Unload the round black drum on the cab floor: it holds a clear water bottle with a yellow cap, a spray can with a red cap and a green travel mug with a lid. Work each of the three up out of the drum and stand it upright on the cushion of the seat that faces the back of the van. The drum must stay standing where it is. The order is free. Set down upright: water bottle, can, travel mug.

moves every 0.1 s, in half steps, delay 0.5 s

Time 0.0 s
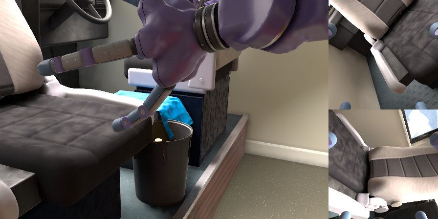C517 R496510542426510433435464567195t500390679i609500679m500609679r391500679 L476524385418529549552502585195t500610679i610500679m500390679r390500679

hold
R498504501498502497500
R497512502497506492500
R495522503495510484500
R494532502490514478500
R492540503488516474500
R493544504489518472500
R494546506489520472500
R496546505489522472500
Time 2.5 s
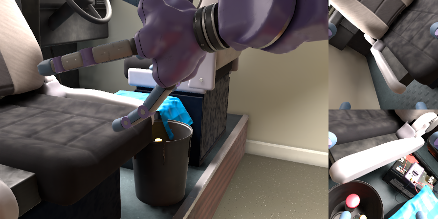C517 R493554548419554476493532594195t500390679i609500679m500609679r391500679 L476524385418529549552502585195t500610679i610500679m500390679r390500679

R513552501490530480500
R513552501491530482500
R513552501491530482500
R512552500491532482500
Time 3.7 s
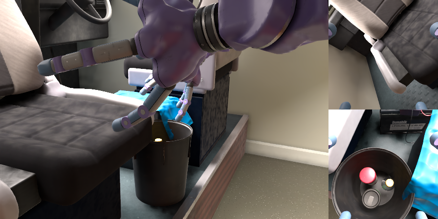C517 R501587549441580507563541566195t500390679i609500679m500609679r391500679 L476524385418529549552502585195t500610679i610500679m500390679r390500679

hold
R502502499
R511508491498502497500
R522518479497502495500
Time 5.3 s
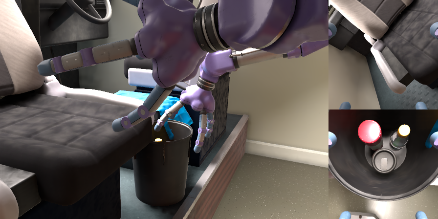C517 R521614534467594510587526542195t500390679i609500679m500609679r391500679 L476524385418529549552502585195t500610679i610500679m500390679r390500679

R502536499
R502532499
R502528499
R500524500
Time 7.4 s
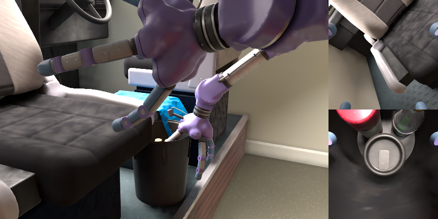C517 R522639533473596507589522540195t500390679i609500679m500609679r391500679 L476524385418529549552502585195t500610679i610500679m500390679r390500679

hold
Rt500507503i496500502m500496502r504500502
Rt500541512i482501507m500482507r518501507
Rt500579509i456503512m499456512r544502512
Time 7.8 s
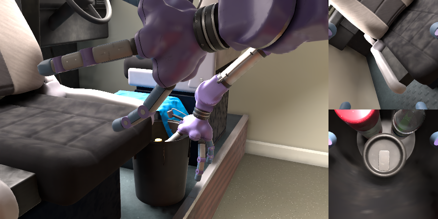C517 R522640533473596507589522539195t500390679i609500679m500609679r391500679 L476524385418529549552502585195t500610679i610500679m500390679r390500679

Rt500604490i434505509m499434509r566503509
Rt500596468
R502502499500502500500t500562470i461500501m500470500r530502500
Rt500536477i455495501r510501499
R500500500500500500500t500517486i447497501m500495500r510500498
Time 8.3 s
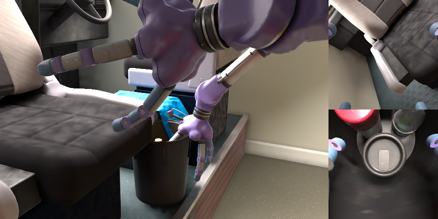C517 R522640533474596507589522539162t500417688i599501684m500599684r401501684 L476524385418529549552502585195t500610679i610500679m500390679r390500679

Rt500514488i444502498m501492499r511499498
Rt500514488i439504497m502489498r512498498
Rt500514488i435505495m502487498r513497498
Rt500516486i430506493m503485497r514497498
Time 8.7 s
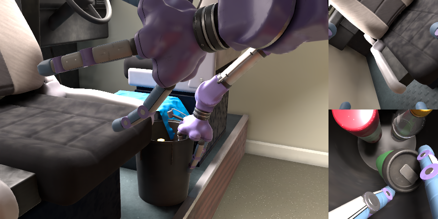C517 R522640533473596508590522539007t500518668i585504690m498544691r458504691 L476525385418529549552502585195t500610679i610500679m500390679r390500679

Rt500517484i426508490m503482497r512496498
Rt500517484i423512488m504480496r514495497
Rt500517483i421514485m505477496r514494497
Rt500516484i424518485m506475495r517492497
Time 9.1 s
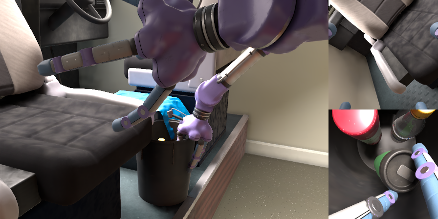C517 R521640533473596508589522539005t500521666i581497691m497546692r459506691 L476524385418529549552502585195t500610679i610500679m500390679r390500679

Rt500515484i428522483m507470494r519491496
Ri429527481m508468493r520490496
Rt500515484i429529481m509465492r522489495
Ri429531480m510463491r523488495
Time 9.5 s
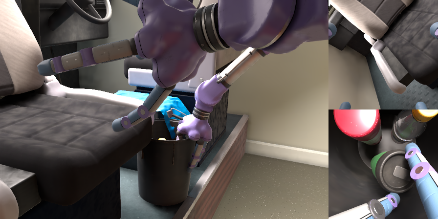C517 R521640533472596508589522539003t500526662i571488691m496549692r458509691 L476524385418529549552502585195t500610679i610500679m500390679r390500679

Rt500515483i429533480m511461490r525488494
Ri429536480m512459489r526487494
Rt500498501i473516499m504488498r506495499
Rt500470519i489516500m505505500r488496500
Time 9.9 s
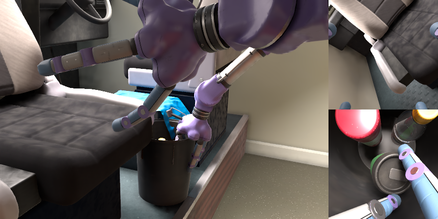C517 R520640533472596509589523540003t500527661i564483691m495550692r457510691 L476524385418529549552502585195t500610679i610500679m500390679r390500679

R513506499t500432530i516516498m505531497r461495497
Rt500395526i535513490m504547492r448496492
Rt500384512i530506489m501547489r452495490
Ri523503491m501535489r465495490
